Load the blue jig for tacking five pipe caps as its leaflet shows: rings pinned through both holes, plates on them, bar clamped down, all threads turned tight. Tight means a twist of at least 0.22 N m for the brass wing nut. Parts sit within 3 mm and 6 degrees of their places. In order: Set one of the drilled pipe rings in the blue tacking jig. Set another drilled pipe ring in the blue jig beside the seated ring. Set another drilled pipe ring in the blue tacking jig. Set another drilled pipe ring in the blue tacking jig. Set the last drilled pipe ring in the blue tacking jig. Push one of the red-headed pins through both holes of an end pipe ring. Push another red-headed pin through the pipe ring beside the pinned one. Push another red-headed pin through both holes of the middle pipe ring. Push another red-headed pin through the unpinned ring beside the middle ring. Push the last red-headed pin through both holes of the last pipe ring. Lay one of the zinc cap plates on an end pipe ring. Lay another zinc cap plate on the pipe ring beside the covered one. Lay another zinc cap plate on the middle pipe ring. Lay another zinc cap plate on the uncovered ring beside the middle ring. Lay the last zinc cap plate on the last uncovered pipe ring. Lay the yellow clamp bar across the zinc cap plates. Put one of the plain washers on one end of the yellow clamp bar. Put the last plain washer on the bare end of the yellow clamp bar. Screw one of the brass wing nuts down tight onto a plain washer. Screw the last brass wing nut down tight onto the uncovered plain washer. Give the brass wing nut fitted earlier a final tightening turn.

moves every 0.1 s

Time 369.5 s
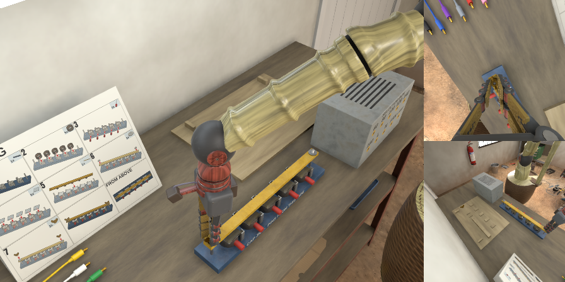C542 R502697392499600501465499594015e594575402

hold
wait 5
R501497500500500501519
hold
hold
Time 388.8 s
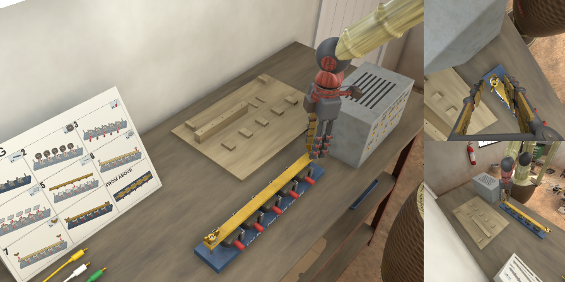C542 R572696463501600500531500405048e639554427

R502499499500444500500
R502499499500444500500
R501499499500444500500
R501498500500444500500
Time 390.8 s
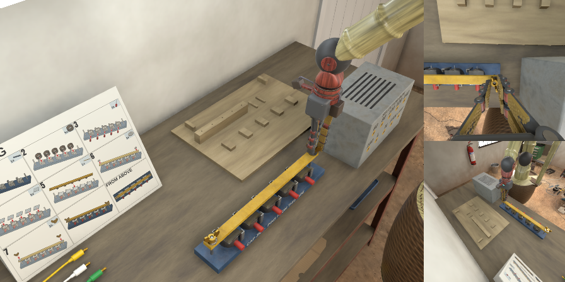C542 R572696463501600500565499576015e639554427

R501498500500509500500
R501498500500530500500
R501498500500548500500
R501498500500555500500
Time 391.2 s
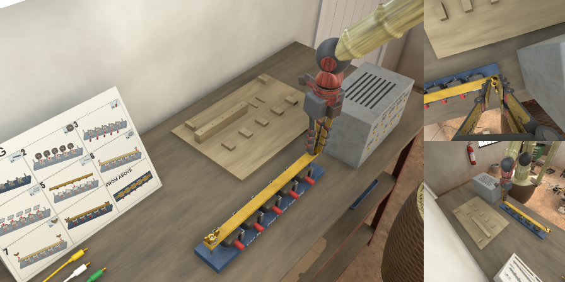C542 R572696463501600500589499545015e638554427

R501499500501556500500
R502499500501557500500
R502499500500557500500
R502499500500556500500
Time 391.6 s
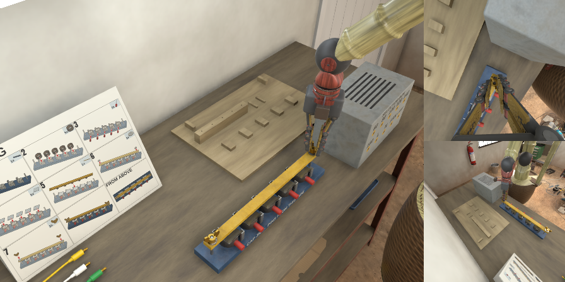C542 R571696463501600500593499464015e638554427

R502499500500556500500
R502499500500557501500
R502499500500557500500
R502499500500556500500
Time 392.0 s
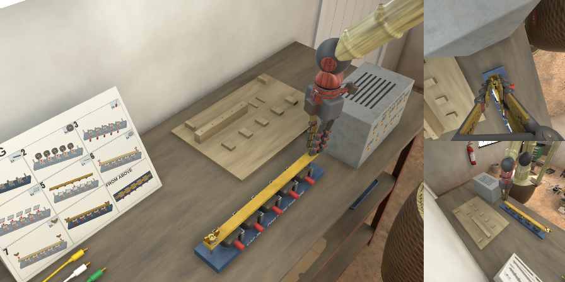C542 R571696463501600500545500411015e638554427

R502499499500556500500
R503499499500557500500
R503499499500557500500
R502499499500556500500
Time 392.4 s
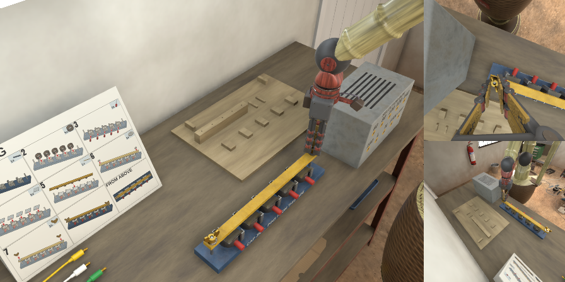C542 R572696463501600500454501411015e638554427

R502499499500556501500
R502499499500557501500
R502499499500557500500
R502499499500556500500
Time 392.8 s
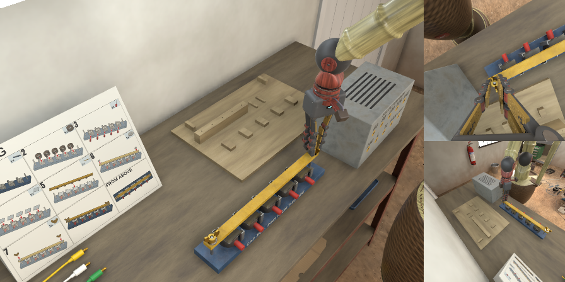C542 R572696463501600500403501474015e638554427

R502499499500556501500
R502499499500557501500
R502499499500557500500
R501499499500556500500
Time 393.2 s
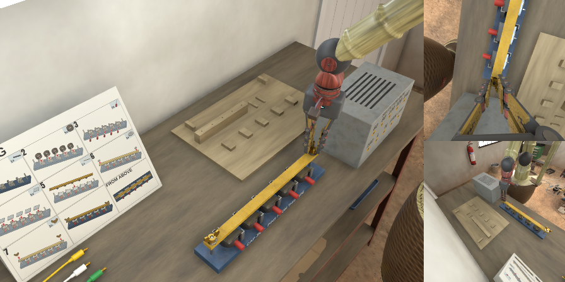C542 R572696463501600500416501555015e638554427

R501499499500556501500
R501499499500557501500
R501499499500557500500
R501499499500556500500
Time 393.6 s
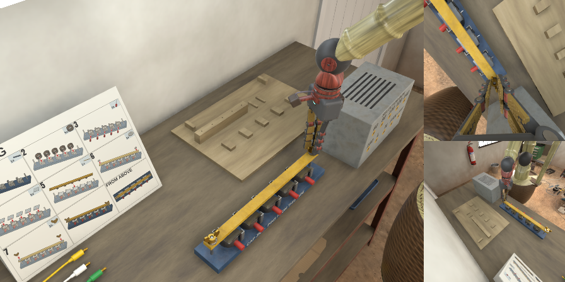C542 R572696463501600500485500599015e638554427

R501499499500548501500
R501499499500527500500
hold
hold
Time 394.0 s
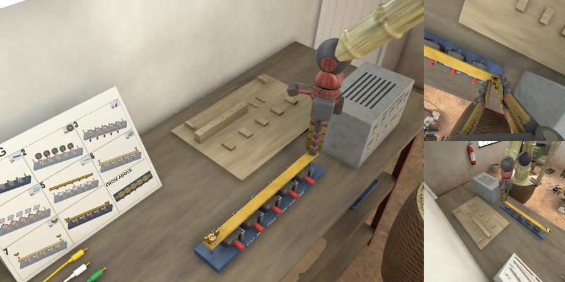C542 R572696463501600500529500596015e638554427

R501499499500500500533
hold
hold
hold
hold
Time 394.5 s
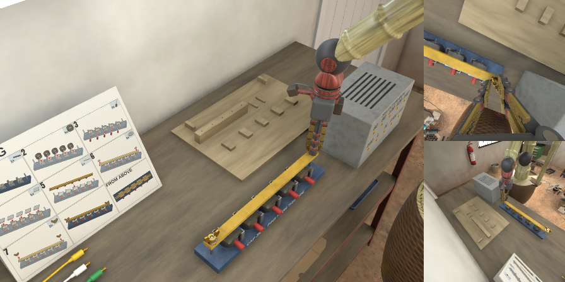C542 R572696463501600500529500596022e638554427

hold
R502498501
hold
hold
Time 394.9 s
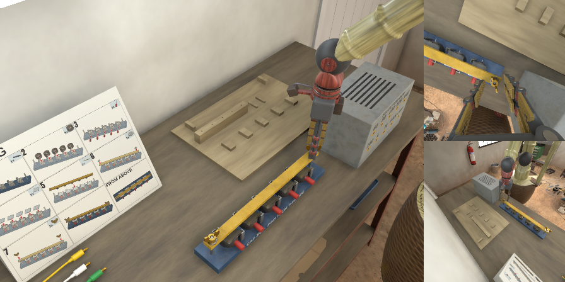C542 R572696463501600500529500596048e638554427

hold
R501498499500498500500
R501498499500481500500
R501498500500459501500
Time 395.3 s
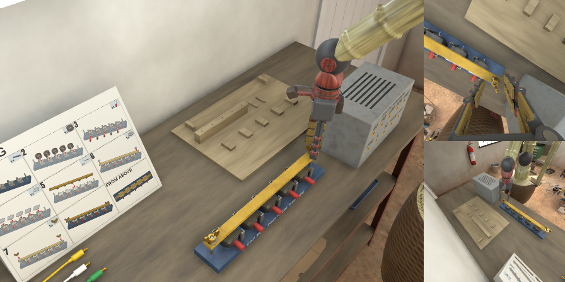C542 R572696463501600500510500600048e638554427

R502498500500446501500
R502498500500444500500
R501499500500444500500
R501499500500444500500
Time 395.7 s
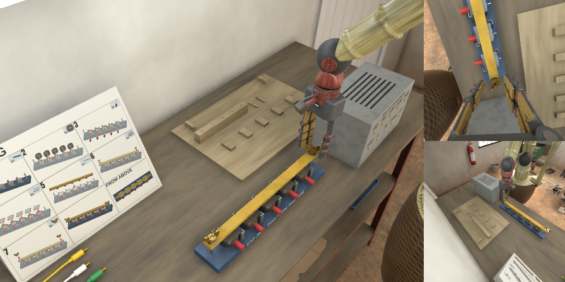C542 R572696463501600500441500581048e638554427

R502499500500443500500
R502498500500443500500
R502498500500444500500
R501498500500444500500
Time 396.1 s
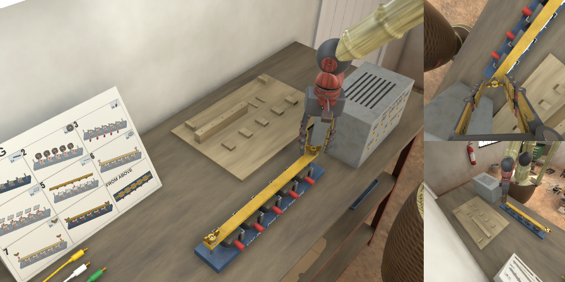C542 R572696463501600500400501500048e638554427

R501498500500444500500
R501498500500443500500
R501499500500443500500
R501499500500444500500
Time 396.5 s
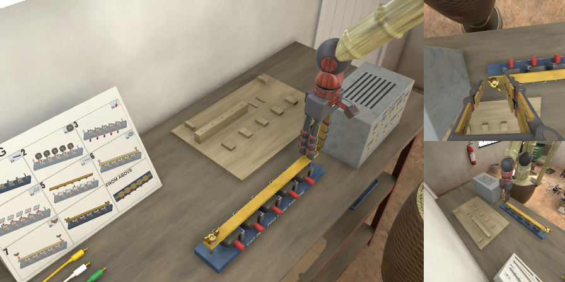C542 R572696463501600500426501432048e638554427

R501499500500444500500
R502498500500444500500
R502498500500444500500
R501498500500443500500
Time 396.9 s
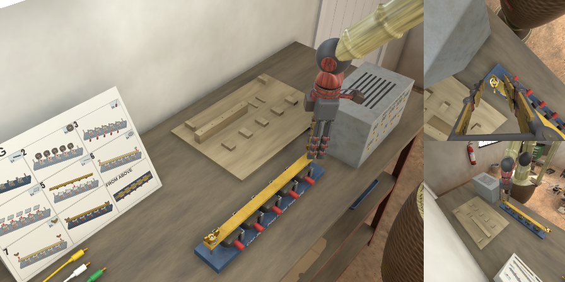C542 R572696463501600500511500401048e638554427

R501499500500443500500
R501499500500444500500
R501499499500444500500
R501498499500444500500
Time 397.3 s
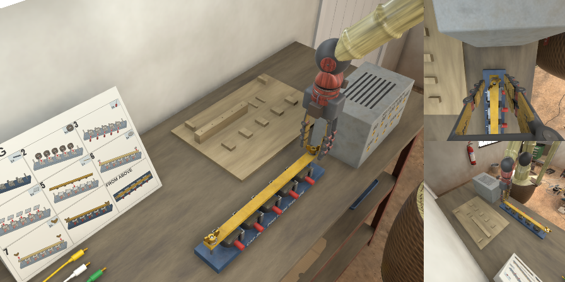C542 R572696463501600500581499442048e638554427

R501498499500444500500
R502498500500443500500
R502499500500443500500
R501499500500444500500
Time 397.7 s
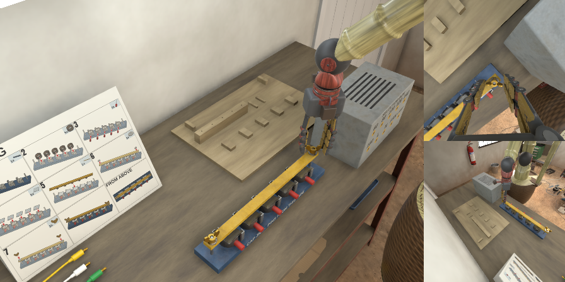C542 R572696463501600500599499512048e638554427

R501498499500444500500
R501498499500445500461
R502498500500462501500
hold
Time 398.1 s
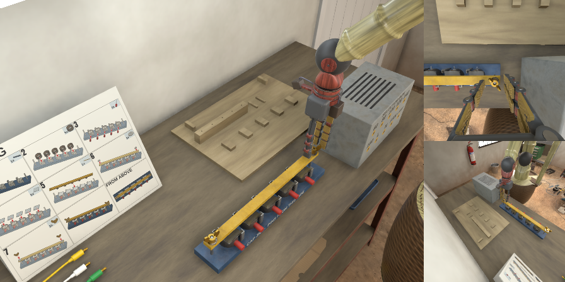C542 R572696463501600500566499575048e638554427

R502498500500497500500
hold
hold
hold
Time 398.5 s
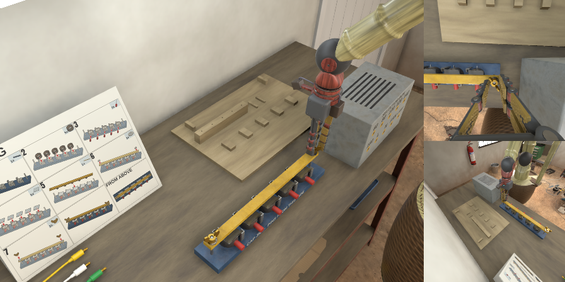C542 R572696463501600500564499577025e638554427

hold
hold
hold
hold
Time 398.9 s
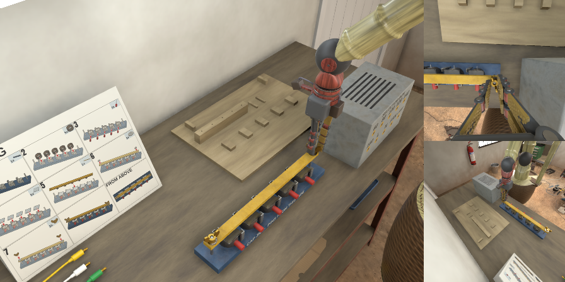C542 R572696463501600500564499577015e638554427

hold
R501498500500502500500
R501498500500519500500
R501498500500541500500
R501498500500554500500
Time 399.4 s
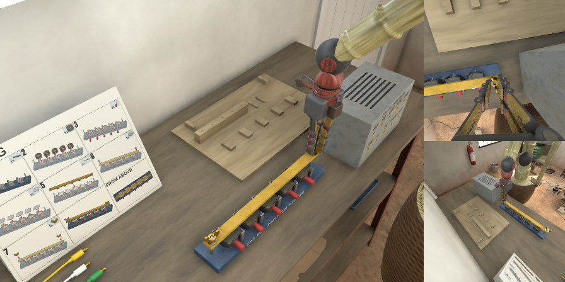C542 R572696463501600500583499555015e638554427

R501498500500556501500
R502498500500556501500
R502498500500557500500
R502498500500557500500
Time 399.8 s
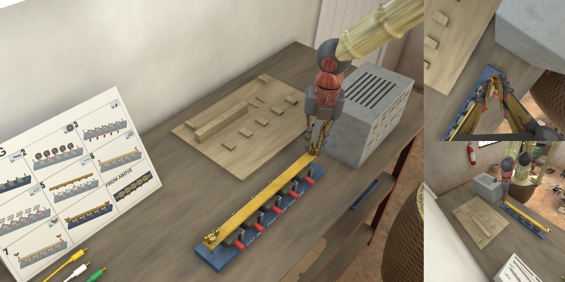C542 R572696463500600500597500475015e638554427

R502498500500556500500
R502499500500556500500
R502499500500557500500
R502499500500557500500
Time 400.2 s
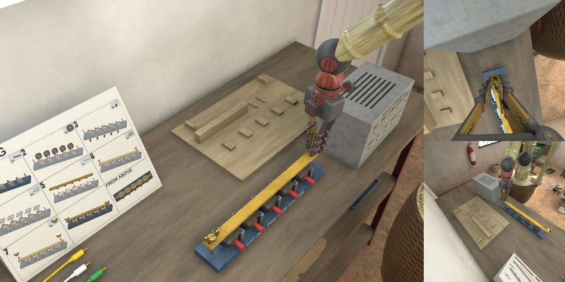C542 R572696463500600500555500417015e638554427

R502499500500556500500
R502499500500556500500
R502499500500557500500
R502499499500557500500
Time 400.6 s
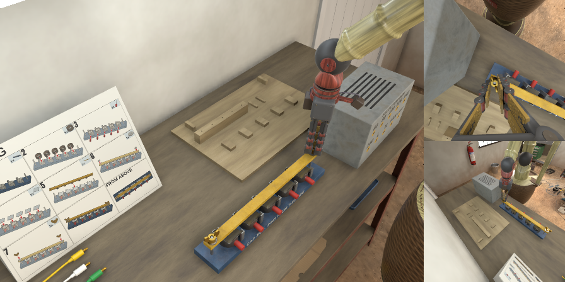C542 R572696463501600500465501406015e638554427

R502499499500556500500
R502499499500556501500
R502499499500557501500
R502499499500557500500
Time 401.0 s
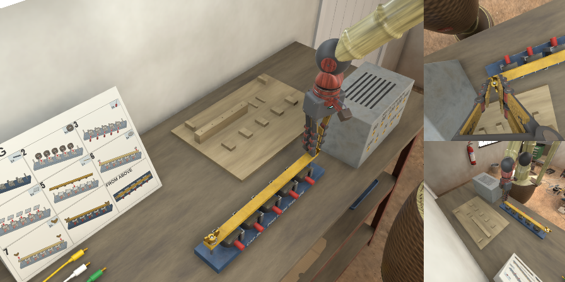C542 R572696463501600500407501464015e638554427

R502499499500556500500
R502499499500556501500
R502499499500557501500
R502499499500557501500
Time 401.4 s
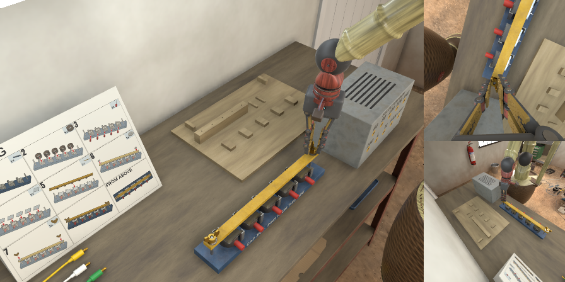C542 R572696463501600500406501535015e638554427

R501499499500556500500
R501499499500556500500
R501499499500557501500
R501499499500557501500
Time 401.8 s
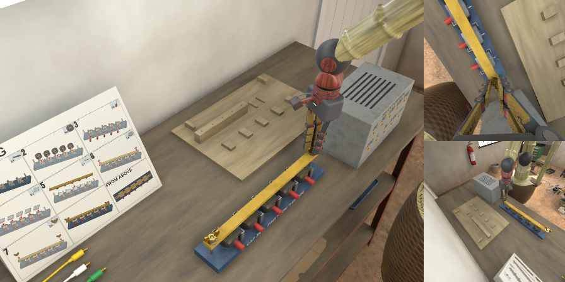C542 R572696463501600500473500596015e638554427

R501499499500555500500
R501499499500537500500
R501499500500516500500
hold
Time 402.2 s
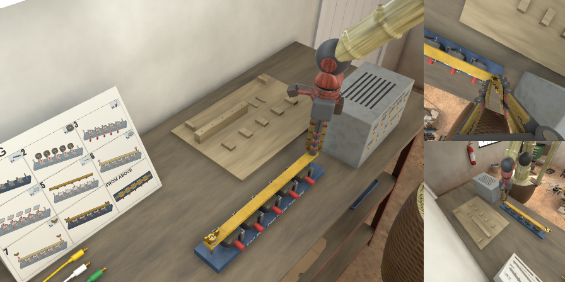C542 R572696463501600500528500596015e638554427

hold
R501499500500499500533
hold
hold
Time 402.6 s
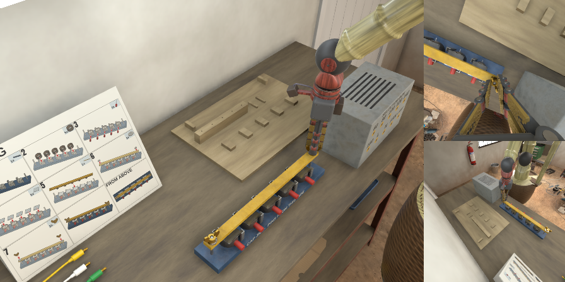C542 R572696463501600500527500596015e638554427

hold
hold
R502498499
hold
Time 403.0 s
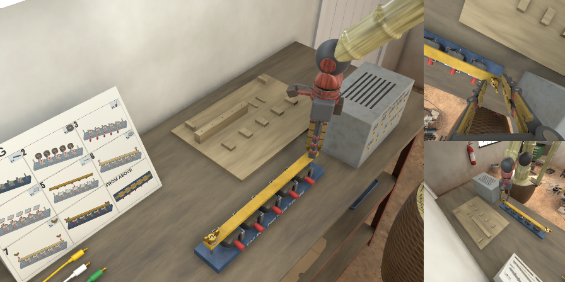C542 R572696463501600500527500596043e638554427

hold
R501498500500499500500
R501498500500482500500
R501498500500459500500
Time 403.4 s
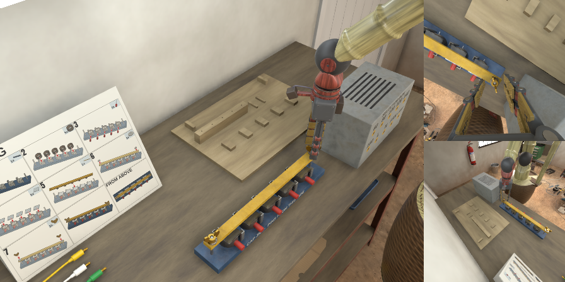C542 R572696463501600500509500600048e638554427

R502499500500447500500
R502499500500444500500
R502498500500443500500
R501498500500443500500
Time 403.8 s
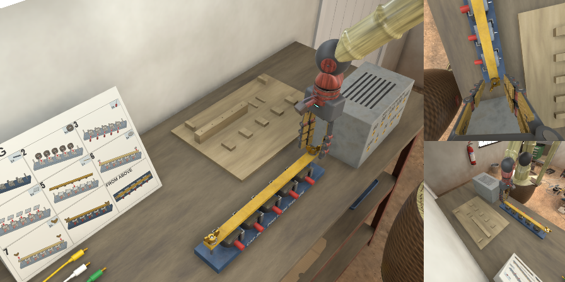C542 R572696463501600500432500573048e638554427

R502498500500444500500
R502499500500444500500
R501498500499444500500
R501498500499444500500
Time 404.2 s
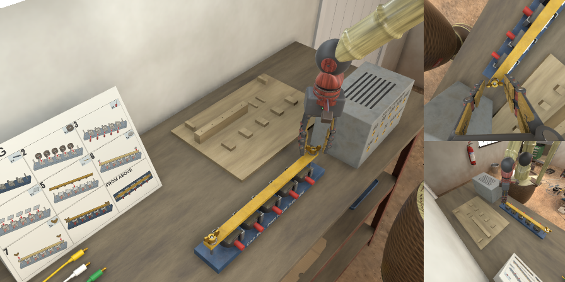C542 R572696463501600500400501499048e638554427

R501499500500444500500
R502499500500444500500
R502498500500443500500
R501498500500443500500
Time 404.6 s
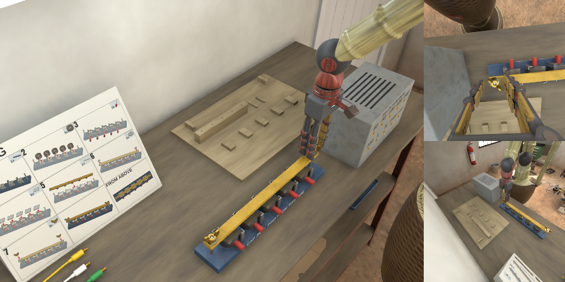C542 R572696463501600500434501425048e638554427

R501499500500444500500
R501499500500444500500
R501498500500444500500
R501498500500444500500
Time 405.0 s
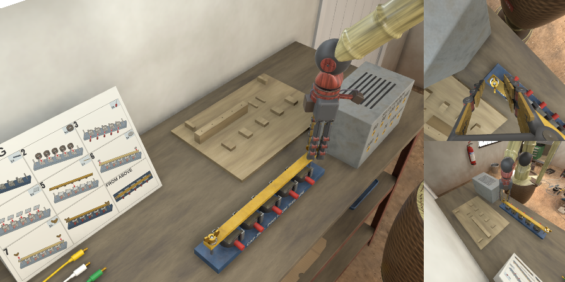C542 R572696463501600500512500401048e638554427

R501498500500444500500
R501499499500444500500
R501498499500443500500
R501498499500443500500
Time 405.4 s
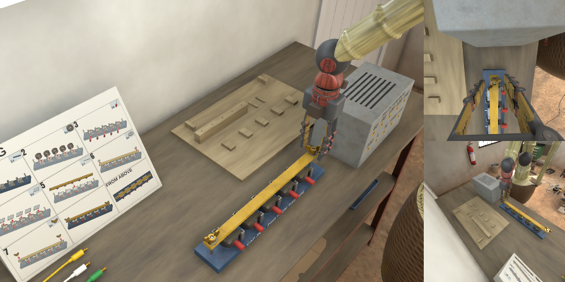C542 R572696463501600500582499443048e638554427

R501498500500444500500
R502499500500444500500
R502499500500444500500
R501498500500444500500
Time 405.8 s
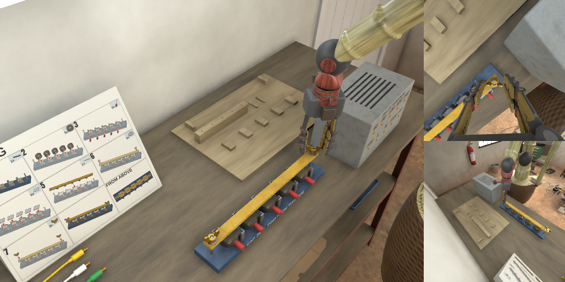C542 R572696463501600500598499522048e638554427

R501498499500444500500
R502498499500445500461
R502499500500462500500
hold
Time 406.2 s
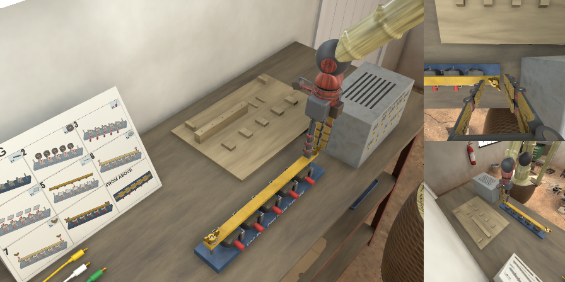C542 R572696463501600501565499576048e638554427

R501498500499497500500
hold
hold
hold
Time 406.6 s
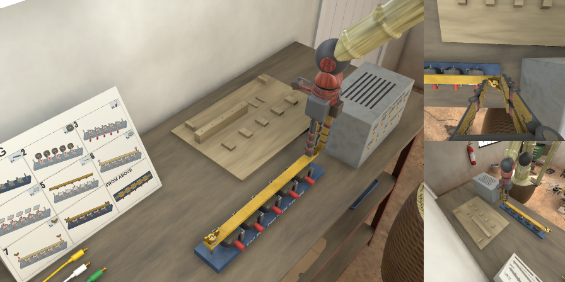C542 R572696463501600500564499577029e638554427

hold
hold
hold
hold
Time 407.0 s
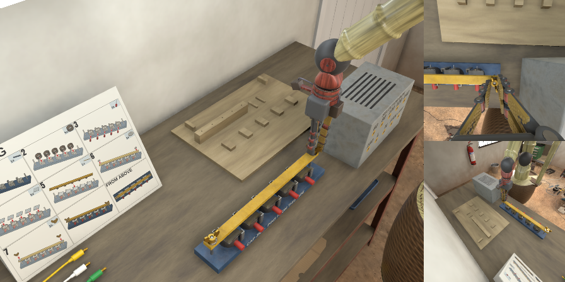C542 R572696463501600500564499577016e638554427

hold
R501498500501502501500
R501498500501519501500
R501498500500541500500
